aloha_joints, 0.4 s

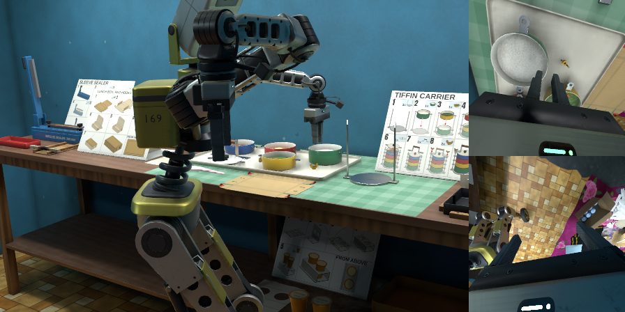R joints 118 12 69 104 60 96 58, 160 -554 1116, 0 0 -100, 0 -100 0, 110. L joints 108 83 -121 82 -86 78 -34, 383 546 882, 0 0 -100, -52 -85 0, 20. Torso joints 390. Base. Camera 279 -1590 1349, -9 97 -23, 100 8 -5
[1.891, 1.452, -2.109, 1.433, -1.503, 1.362, -0.588, 0.18, 2.067, 0.213, 1.212, 1.809, 1.041, 1.670, 1.004, 1.00, 0.390, 0.000, 0.000, 0.000]

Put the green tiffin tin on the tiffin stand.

[1.804, 1.429, -2.134, 1.408, -1.473, 1.251, -0.599, 0.18, 2.067, 0.213, 1.212, 1.809, 1.041, 1.669, 1.004, 1.00, 0.390, 0.000, 0.000, 0.000]
